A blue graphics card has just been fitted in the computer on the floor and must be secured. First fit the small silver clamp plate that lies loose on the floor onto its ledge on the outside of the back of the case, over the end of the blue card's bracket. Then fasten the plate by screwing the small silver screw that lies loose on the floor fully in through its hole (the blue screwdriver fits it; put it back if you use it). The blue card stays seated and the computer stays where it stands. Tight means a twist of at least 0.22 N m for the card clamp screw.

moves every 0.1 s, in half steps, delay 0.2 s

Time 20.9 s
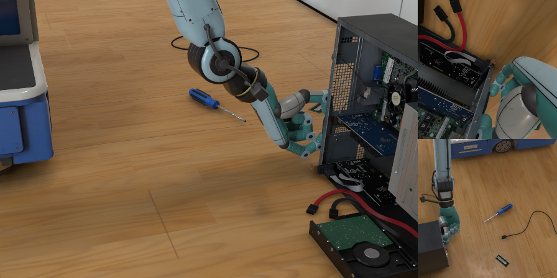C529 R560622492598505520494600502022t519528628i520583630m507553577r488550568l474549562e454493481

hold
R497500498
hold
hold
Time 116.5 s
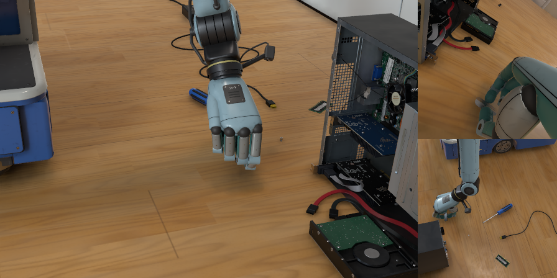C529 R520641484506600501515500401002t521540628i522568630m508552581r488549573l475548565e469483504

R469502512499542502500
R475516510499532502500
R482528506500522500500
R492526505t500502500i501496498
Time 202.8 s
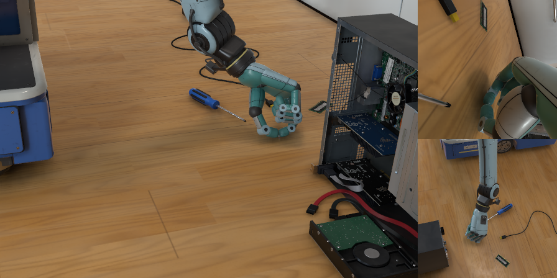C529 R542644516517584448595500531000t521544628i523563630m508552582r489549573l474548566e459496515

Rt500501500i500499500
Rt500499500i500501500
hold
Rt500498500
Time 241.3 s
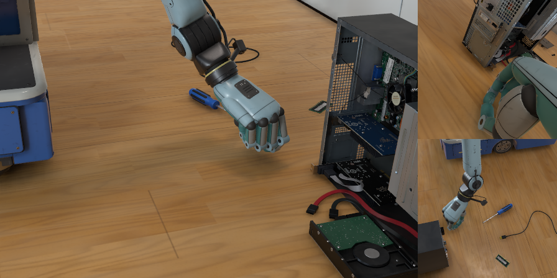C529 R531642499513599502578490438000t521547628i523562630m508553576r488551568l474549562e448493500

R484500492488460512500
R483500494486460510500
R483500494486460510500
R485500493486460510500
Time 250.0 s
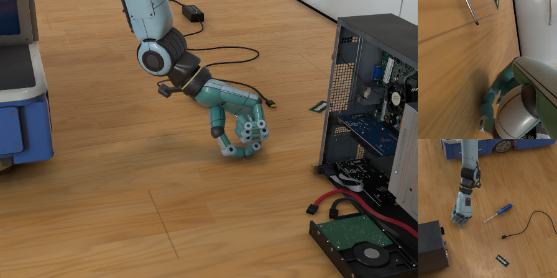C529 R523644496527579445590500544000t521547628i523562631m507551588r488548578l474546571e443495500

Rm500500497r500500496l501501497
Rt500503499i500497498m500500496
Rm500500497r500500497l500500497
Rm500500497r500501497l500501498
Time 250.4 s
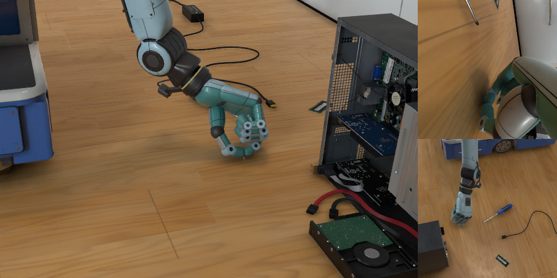C529 R523644496527579445590500544000t520546628i523561630m507552585r488548576l475547569e443495500

R500496500l500501498
R500492500
R500488500m500500499
R500486500
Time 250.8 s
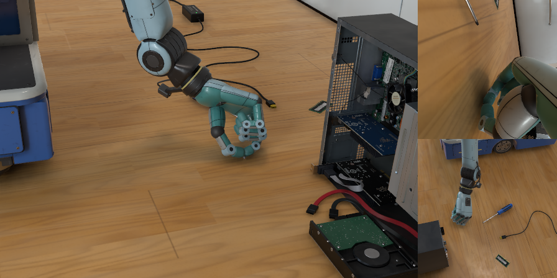C529 R523644496527579445590500544000t520546628i523561630m508552582r488549573l474548566e443495500

hold
hold
R500498500
hold
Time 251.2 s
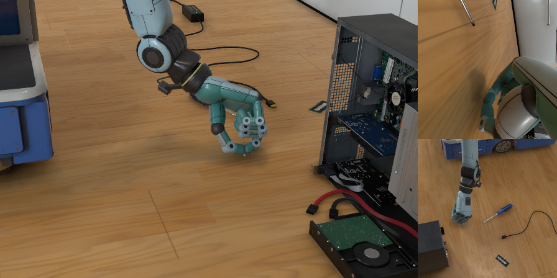C529 R523642496527579445590500544000t520546628i523561630m508552582r488549572l474548566e443493500

hold
R496498495503508511500
R492496490505514522500
R487494487506522532500
R485494486508524536500
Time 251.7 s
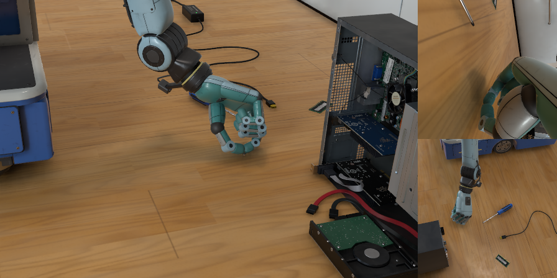C529 R522642495522580445591503541000t520546628i523561630m508552581r488549572l474548566e445491500

R481496488512526538500
R483496490515526537500
R483498494517524537500
R484498495520524536500
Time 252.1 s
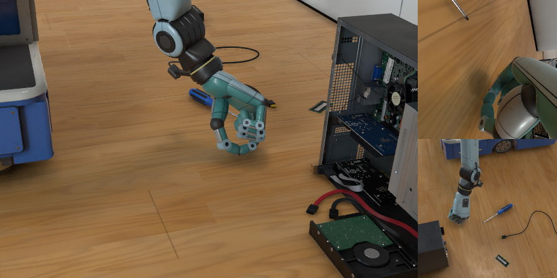C529 R519642493500585447594519530000t520546628i523561630m508552581r488549572l474548566e453484500

R485498498524522534500
R484498499528524531500
R486500501532524529500
R486500503534522525500
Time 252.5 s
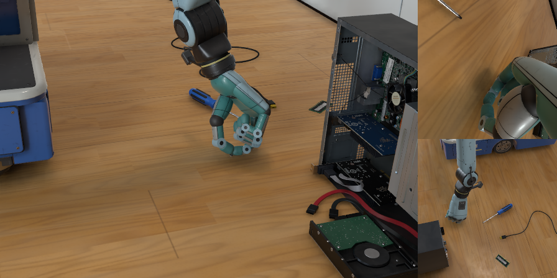C529 R515642493479589459592532522000t520546628i523561630m508552581r488549572l474548566e463478498

R491500504536522522500
R491500506538522519500
R496498507539524512500
R498498508541524509500
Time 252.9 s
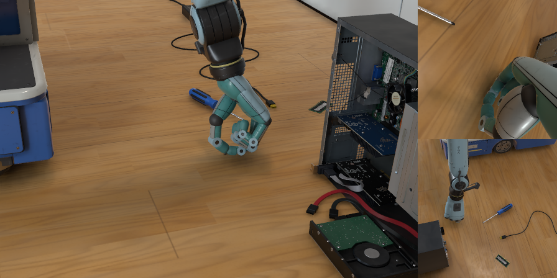C529 R513642495464591478590540518000t520546628i523561630m508552581r488549572l474548566e472475493

R500500507542524505500
R503502507542524500500
R506502506541524495500
R510502504540524489500
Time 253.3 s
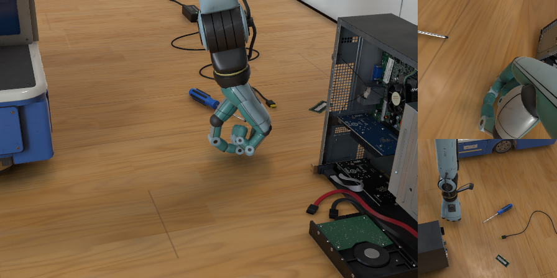C529 R512642497459591502590540515000t520546628i523561630m508552581r488549572l474548566e475475485

R512500503537526485500e449534452
R514502499535526482500
R515500498531528477500
R517502496527528475500
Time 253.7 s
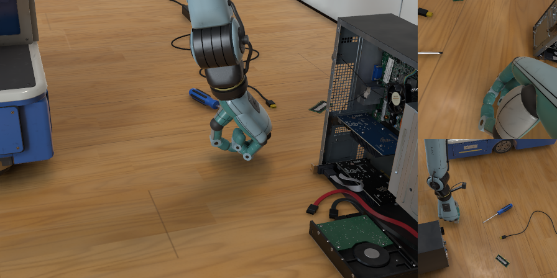C529 R514642499466591525594532510000t520546628i523561630m508552581r488549572l474548566e469479477

R518500494525528471500
R518502490523530470500
R519502488519530469500
R520502487513530468500
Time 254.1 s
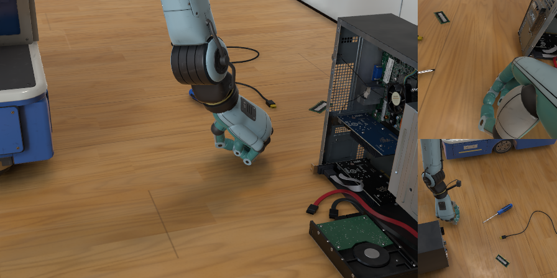C529 R518643499483589542598518500000t520546628i523561630m508552581r488549572l474548566e460485473

R517508487509526470500
R512516488506522475500
R507516493505516484500
Rt502502499i501497498
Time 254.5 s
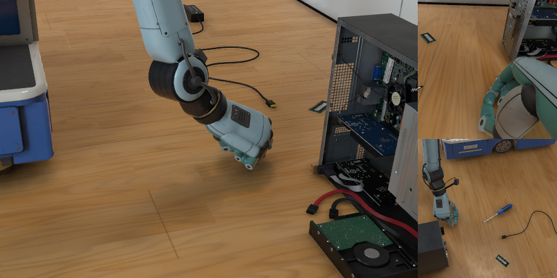C529 R522643498503587549599504487000t520546628i523561630m508552581r488549572l474548566e451492472

hold
R498502499499502497500
hold
Rt499503499
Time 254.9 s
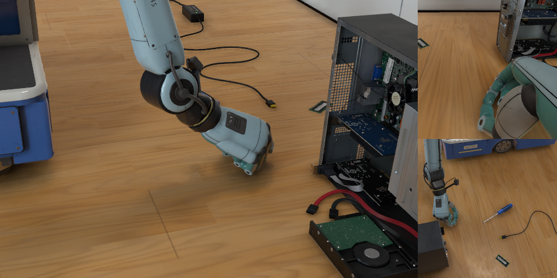C529 R522645497508587549598500483000t522546628i523561630m508552581r488549572l474548566e449495472

hold
hold
R500502500
R500504500
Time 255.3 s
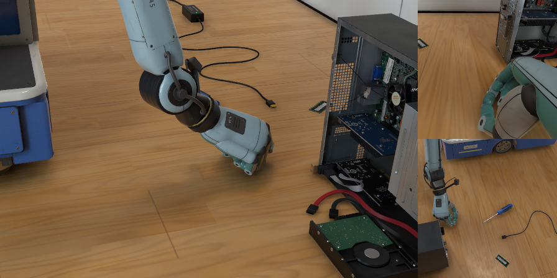C529 R522645497509587549598500483000t520546628i523561630m508552581r488549572l474548566e448495472

R500506500
hold
hold
R500502500
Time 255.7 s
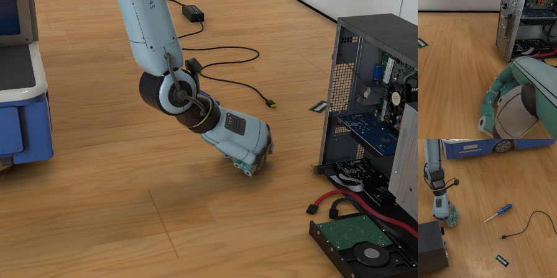C529 R522645497509587549598500483000t520546628i523561630m508552581r488549572l474548566e448496472

hold
hold
hold
Rt500501499i500499499
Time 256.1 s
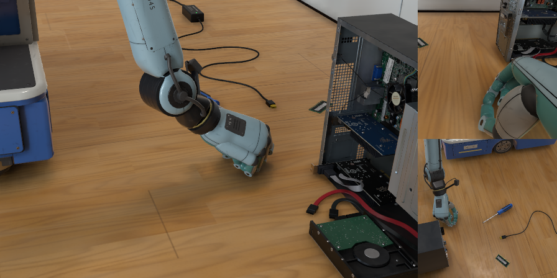C529 R522645497509587549598500483000t520546628i523561630m508552581r488549572l474548566e448496472

Rt500500499i500501500
Rt500497500i499505500m500500503r500500502l500500502
Rt500494500i499508500m500499504
Rt500491500i498510500m500500505r500500502
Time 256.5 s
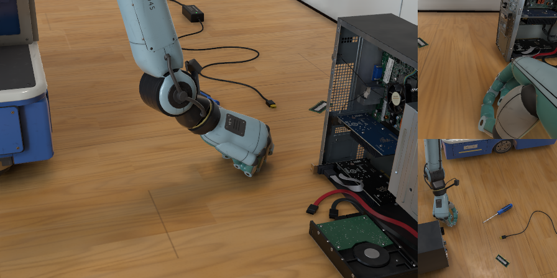C529 R522646497509587549598500483000t520545628i523563630m508552582r488549573l474548566e448496472

Rt500490500i498511500r500500502l500500502
Rm500501502r500500502
Rt500497500m500500502r500500502
Rr500500502l501499501
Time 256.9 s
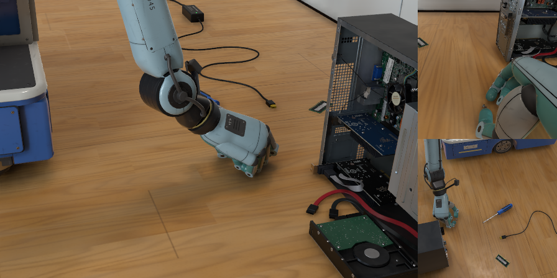C529 R522646497509587549598500483011t520535628i521576630m508552587r488549576l474548569e448497472

Rt500501500
Rr500499502l501499501
Rl500499501
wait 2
R502492501489500503500
R501484503476500504500
R503482507465500507500
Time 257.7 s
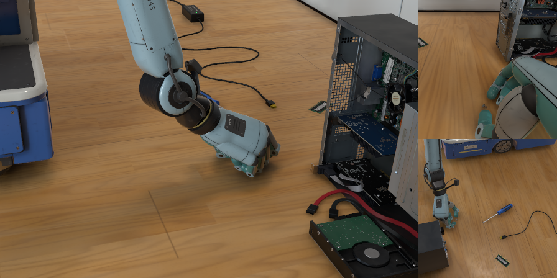C529 R522646497509587549598500483011t520535628i521577630m508551588r488548579l474546571e448496473

R500486507458500507500e503454551
R500492507455500508500
R499494509454500509500
R498496511454500509500
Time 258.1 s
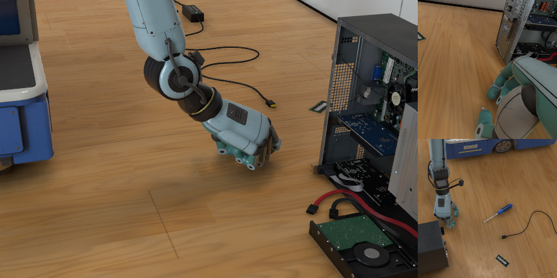C529 R523644497507594533598499482011t520535628i521577630m508551588r488548579l474546571e448490479

R500498512454500509500
R500498512454498509500
R499500509453498511500
R499498509453500511500
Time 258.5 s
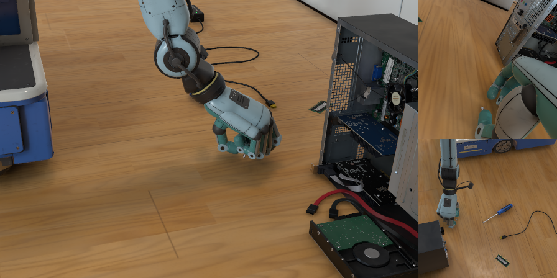C529 R523643497503599511598499482011t520535628i521577630m508551588r488548579l474546571e450486488

R498500508452500510500
R498498508453500508500
R498500508452500510500
R500500507453500508500
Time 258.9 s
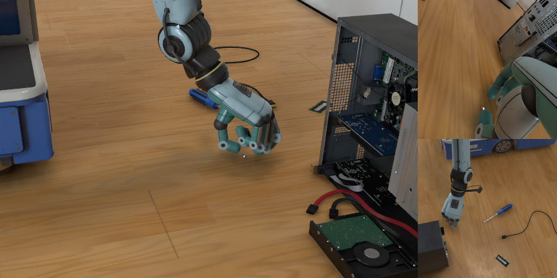C529 R523643497498599487598499483011t520535628i521577630m508551588r488548579l474546571e458484499

R500502507452500510500e502530565
R499502506454500509500
R499504506454500509500
R499506506460500508500
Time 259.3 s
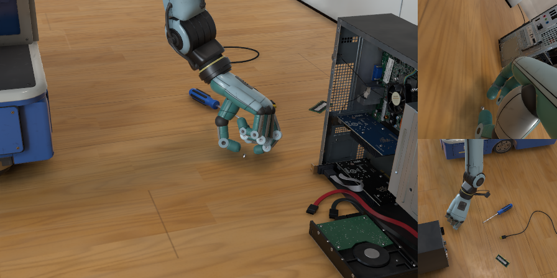C529 R523643497494593463599499483011t520535628i521577630m508551588r488548579l474546571e459487509

R497510505465500507500
hold
R498504503487500502500
hold
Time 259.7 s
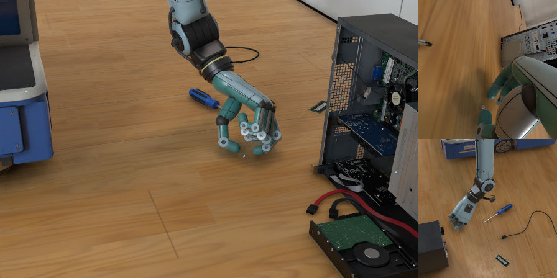C529 R522644497491583445599500483011t520535628i521577630m508551588r488548579l474546571e457494515

R502500501
hold
hold
hold
